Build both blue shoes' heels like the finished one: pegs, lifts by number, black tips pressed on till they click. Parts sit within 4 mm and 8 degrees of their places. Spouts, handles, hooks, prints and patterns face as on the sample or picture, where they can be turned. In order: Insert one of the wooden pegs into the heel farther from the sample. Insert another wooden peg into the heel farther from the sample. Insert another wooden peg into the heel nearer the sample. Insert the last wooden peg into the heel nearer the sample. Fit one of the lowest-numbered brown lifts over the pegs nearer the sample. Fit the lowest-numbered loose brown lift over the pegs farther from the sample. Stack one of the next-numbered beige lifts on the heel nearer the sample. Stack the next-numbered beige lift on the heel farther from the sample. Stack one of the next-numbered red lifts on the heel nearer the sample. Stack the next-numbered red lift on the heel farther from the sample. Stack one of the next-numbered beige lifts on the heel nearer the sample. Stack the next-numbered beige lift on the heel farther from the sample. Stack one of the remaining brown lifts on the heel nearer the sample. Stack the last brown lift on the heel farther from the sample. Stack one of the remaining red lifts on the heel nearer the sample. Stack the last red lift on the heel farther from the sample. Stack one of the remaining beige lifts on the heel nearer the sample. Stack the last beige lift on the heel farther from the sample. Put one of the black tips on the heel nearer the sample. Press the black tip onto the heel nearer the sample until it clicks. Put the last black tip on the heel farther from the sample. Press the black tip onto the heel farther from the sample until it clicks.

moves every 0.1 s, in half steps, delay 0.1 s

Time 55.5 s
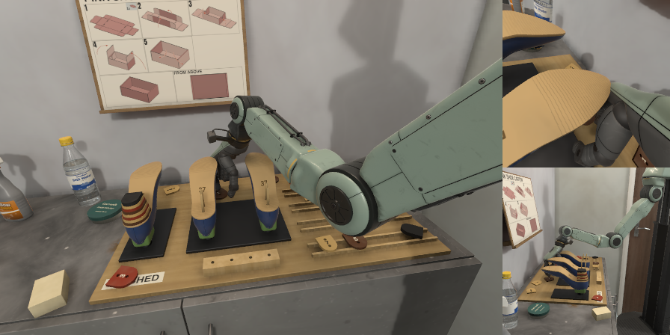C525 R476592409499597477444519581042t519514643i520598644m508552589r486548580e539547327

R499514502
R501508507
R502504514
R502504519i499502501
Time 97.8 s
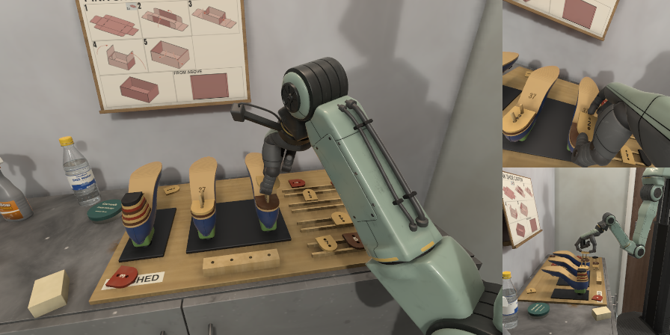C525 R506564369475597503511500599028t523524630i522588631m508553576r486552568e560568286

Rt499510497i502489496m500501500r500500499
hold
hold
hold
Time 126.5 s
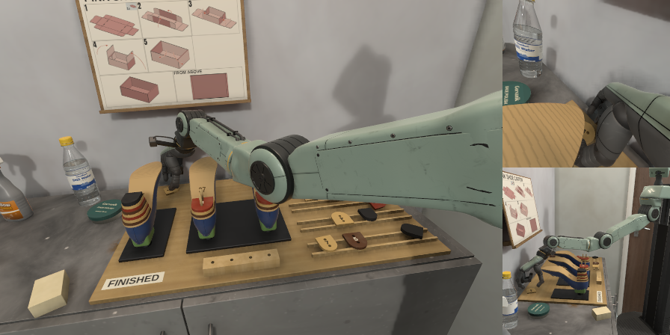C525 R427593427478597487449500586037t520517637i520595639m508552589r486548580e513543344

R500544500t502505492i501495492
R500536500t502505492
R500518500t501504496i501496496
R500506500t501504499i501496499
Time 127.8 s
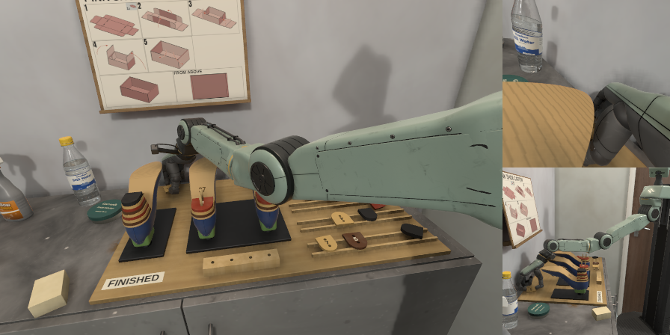C525 R428597427478597487450500586023t522526629i522585631m508552586r486548576e513543343

R509416500503500499500m500500496r500501497
R509412500t500507498i501493498m500500496r500501497
R509418495500502500500i501492497r500501497
R515432487499514502500t500508498m500501497r500501497
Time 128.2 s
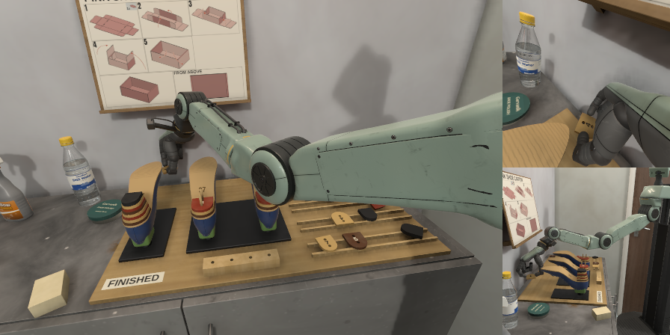C525 R429578427477597489450498587023t522526629i522585631m508553581r486550572e513544343

R520448476497528501500t501509498i502491497
R528466462495536502500t501510497i502490497m500501497r500501498
R536476451495540502500
R537484449493540501500
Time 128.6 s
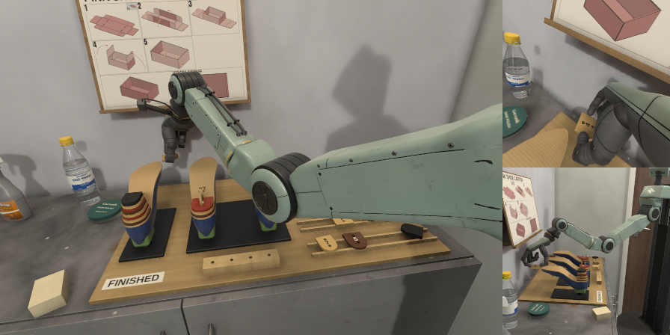C525 R435568421473596493470499595024t522526629i523585631m508554578r486551570e513550339

R531486452494536499500i501490496m500500499r500501498
R522492462495530497500
R513498473495522497500
R507500485496512498500
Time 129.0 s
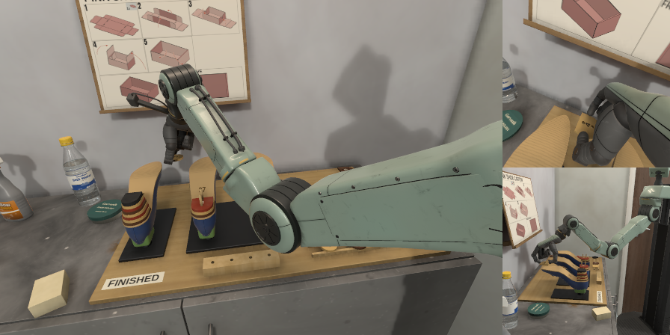C525 R441565412471596497495502600024t522526629i523585631m508554577r486552568e513558332

Rm500500499
Rt500507498i501493498
Rt500505498i501495498
hold
Rm500500501
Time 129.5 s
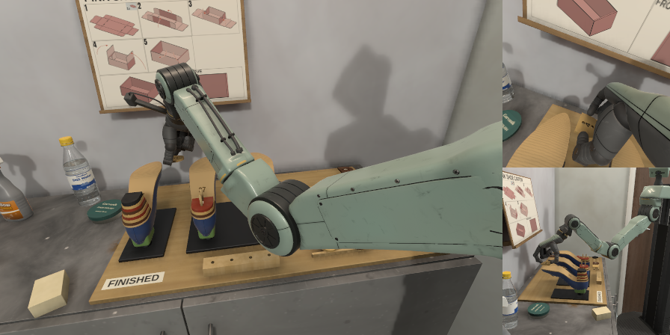C525 R441565411472596497499503600024t522526629i523585631m508554576r486552567e512559331

Rr500499501
Re501496498
hold
R500502500e503492497
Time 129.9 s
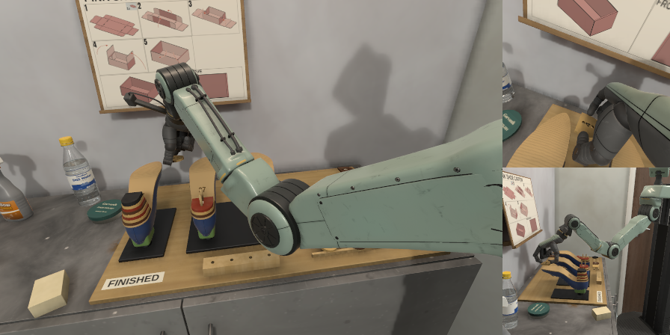C525 R441565411472596497499503600024t522526629i523585631m508554577r486551568e512558331

Re504492495
Re504490495
Re504490495
Re504488495
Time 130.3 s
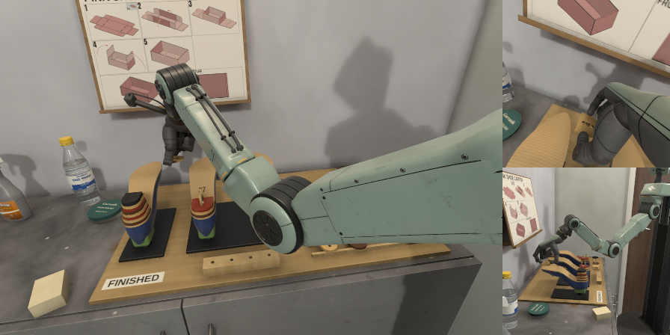C525 R441565411472596497499503600024t522526629i523585631m508554577r486551568e513556330

Re505486494
Re507486494
Re507484494
Re508482493
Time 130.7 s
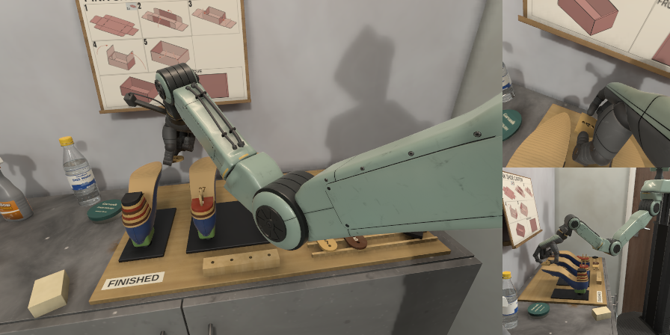C525 R441565411472596497499503600024t522526629i523585631m508554577r486551568e514553329

Re508480493
Re508480493
Re508478493
Re509476491
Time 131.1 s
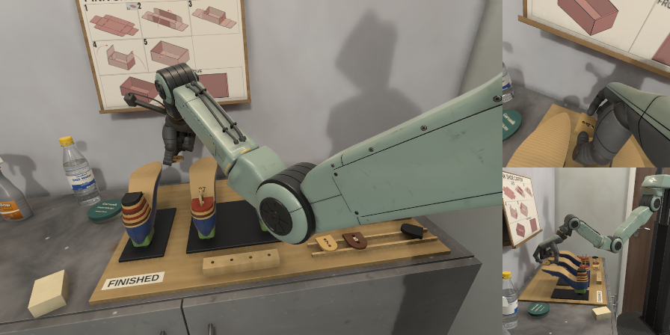C525 R441565411472596497499503600024t522526629i523585631m508554577r486551568e516549327

Re509474491
Re509472491
Re509472491
R500502500e508472493
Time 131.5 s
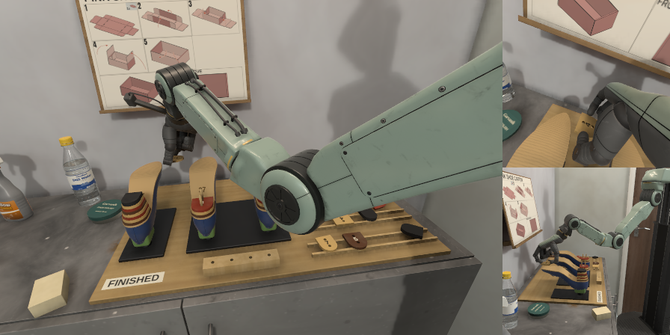C525 R441565411472596497499503600024t522526629i523585631m508554577r486551568e518543325

Re508472493
Re508470493
Re508470493
Re508470493
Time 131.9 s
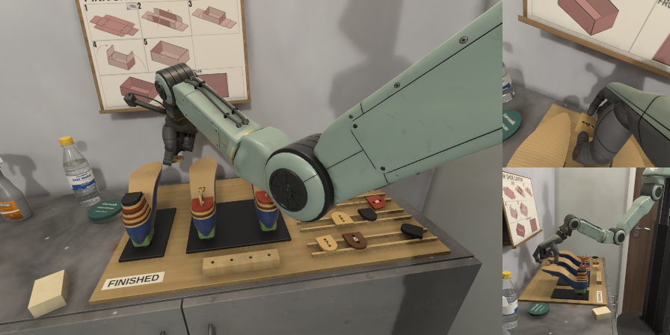C525 R441565411472596496499503600024t522526629i523585631m508554577r486551568e519537324

Re505468494
Re505466494
Re505466494
Re505466494
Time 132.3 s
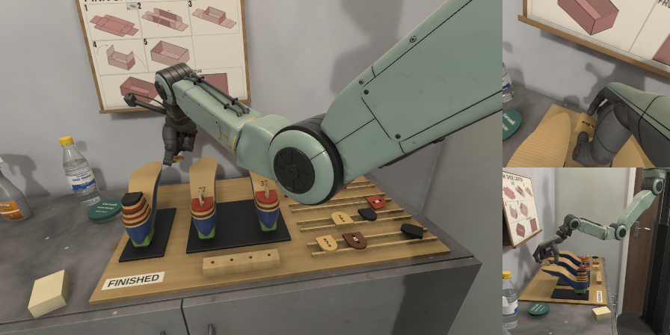C525 R441565411472596497499503600024t522526629i523585631m508554577r486551568e521529322

Re504466495
Re504466495
Re503464497
Re503462497
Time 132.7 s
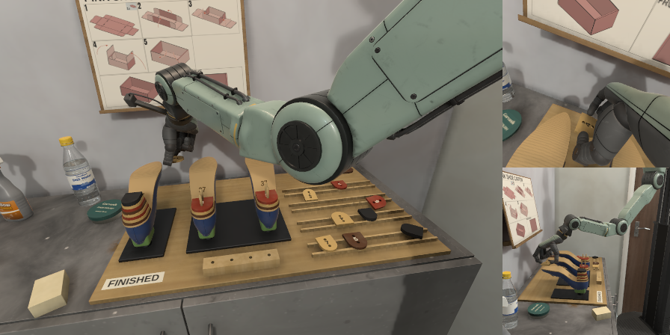C525 R441565411472596497499503600024t522526629i523585631m508554577r486551568e522521321

Re503462497
Re501462498
Re501462498
Re500460500
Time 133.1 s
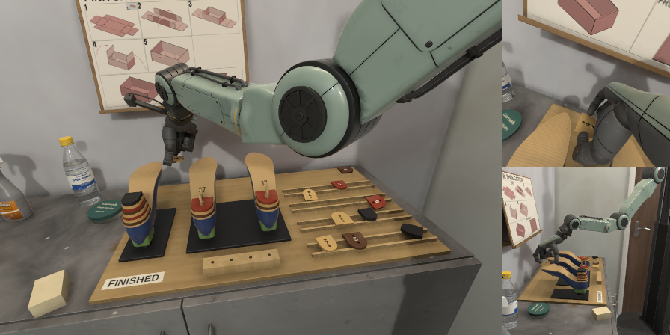C525 R441565411472596496499503600024t522526629i523585631m508554577r486551568e522513321

Re500458500
R500498500e499456502
Re499460502
Re497466503
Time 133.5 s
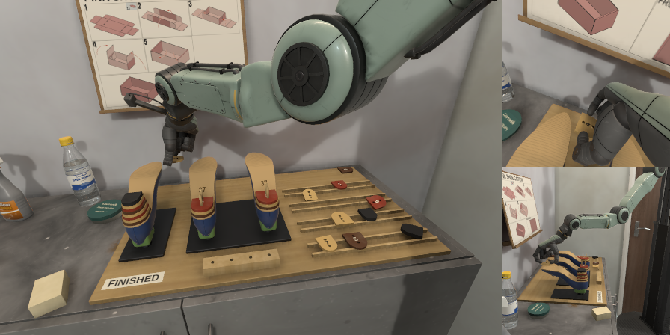C525 R441565411472596496499503600024t522526629i523585631m508554577r486551568e522503321

Re497470503
R500496500e497472503
Re497474503
Re497476503
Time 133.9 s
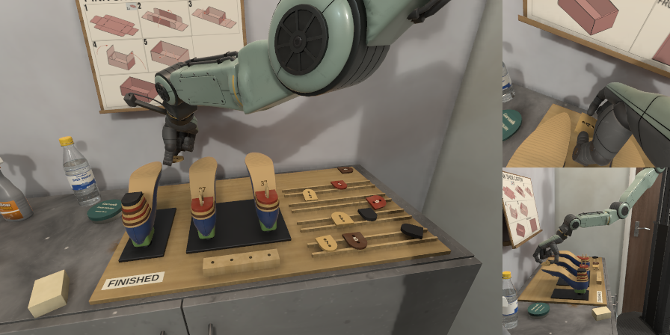C525 R441565411472596497499503600024t522526629i523585631m508554577r486551568e521496322

Re497480503
hold
Re499486502
hold
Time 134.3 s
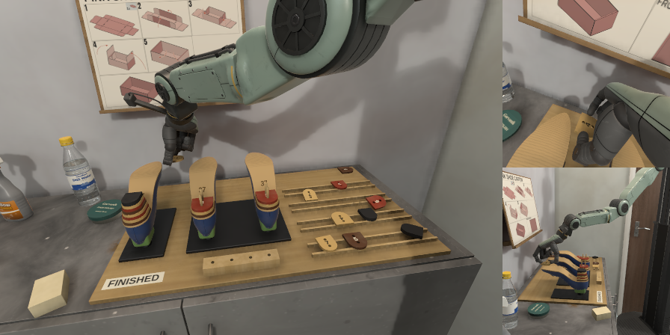C525 R441565411472596497499503600024t522526629i523585631m508554577r486551568e521492322

hold
hold
hold
hold
R507486490500508500500
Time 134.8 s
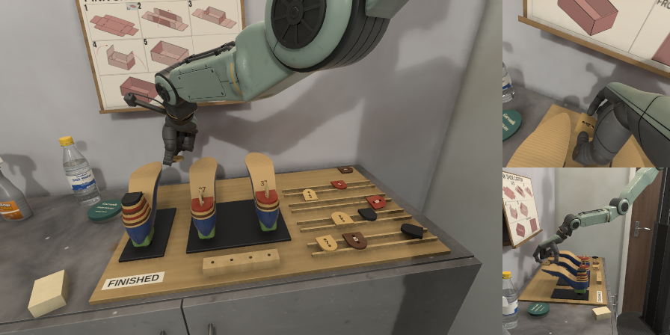C525 R441565411472596497499503600024t522526629i523585631m508554577r486551568e521490322

R515474476498518499500
R525478456501534498500
R533488443501552498500t500506498i501493497
R539494434501562498500t500507498i501492497r500501499
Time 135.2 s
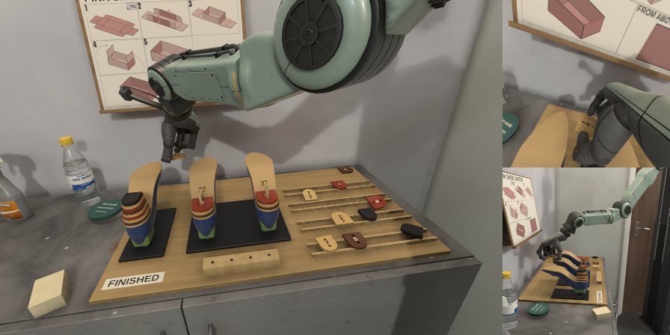C525 R444562407472596499509504600024t522526629i523585631m508554577r486551568e523496316

R540492432502568496500t500508498i501491497m500500499
R542494427500572496500t500509497i501490496
R543494425500576496500t500510497
R544494423500578496500
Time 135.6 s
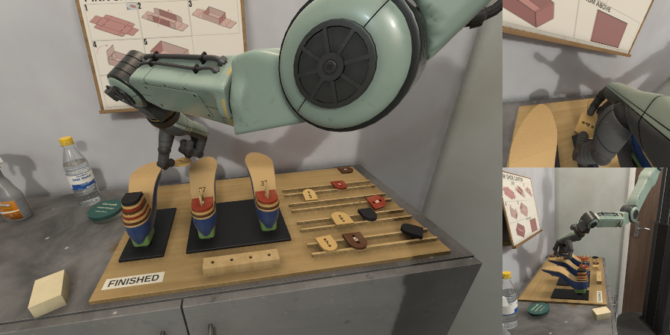C525 R454560391476596515560502580024t522526629i523585631m508554576r486552567e522501306

R544492423499578497500
R540492428497572497500
R535494439497562497500
R529504452497550497500
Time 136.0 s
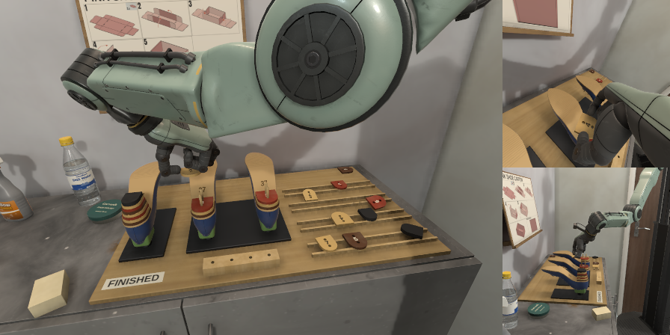C525 R463559377487596525591502541024t522526629i522585631m508554576r486552567e517499302

R523516464497534497500
R515522478497520497500
R508526488t500508498i501491497
R502520496t500507498i501492497
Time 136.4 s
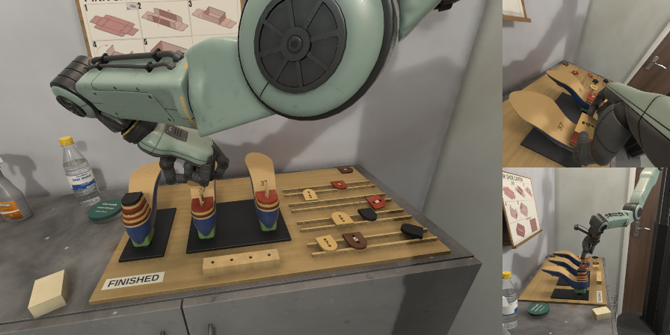C525 R469561367498596526600500508024t522526629i522585631m508554576r486552567e514497303

Rt500504498i501495498
hold
Rm500500501
Rr500499501
hold
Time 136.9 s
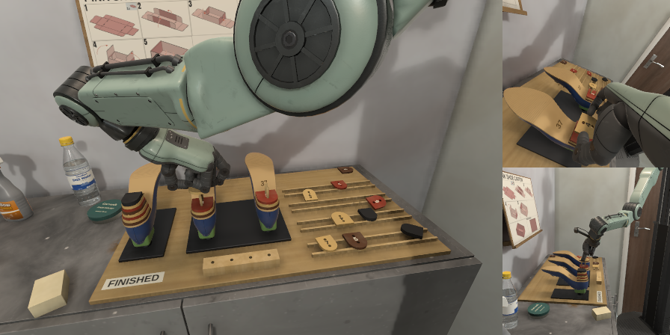C525 R470564367499597526600500507024t522526629i523585631m508554576r486552567e514496303

hold
R500502500502500501500
R498508499509500500500
R498510499512498499500
R501510498
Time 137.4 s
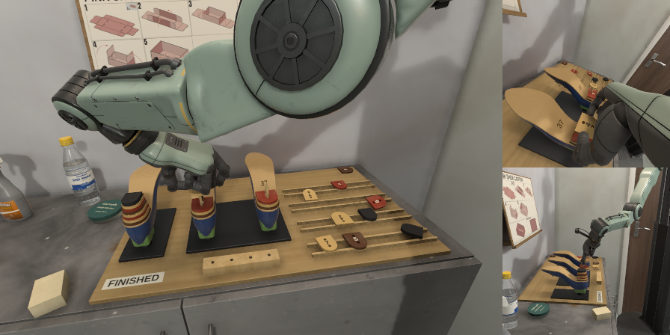C525 R469565367499595530600499508024t522526629i523585631m508554577r486551568e514496302

R503512499
R502512501
R500510500
R500510500500498500500
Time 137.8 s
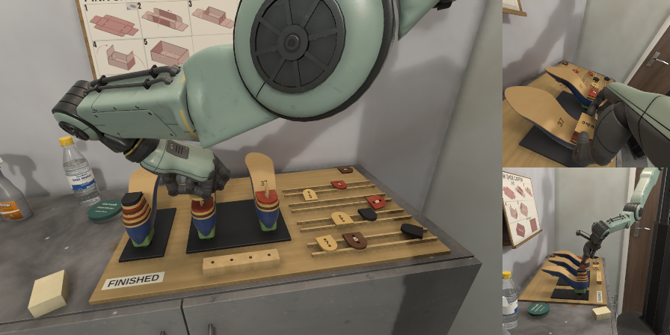C525 R469567367499595531600499508024t522526629i523585631m508554577r486551568e514497302

R500512500
R500512500500498500500
R500510500500498500500
R500510500500496500500
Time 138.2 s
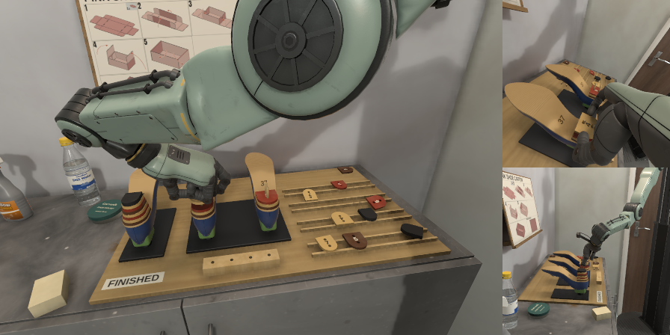C525 R469570367498595531600499510024t522526629i523585631m508554577r486551568e513496302

R500510500
R501510498500498500500
R501510498500498500500
R502508501
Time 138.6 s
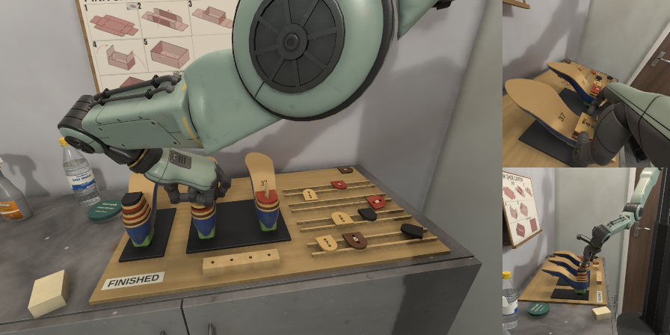C525 R469572367498595531599499511024t522526629i523585631m508554577r486551568e513497302

R502504501
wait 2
R500500500t500503499i501496499
R500496500t500501500i500499500
R500488500t500499500i500501500
R502478501
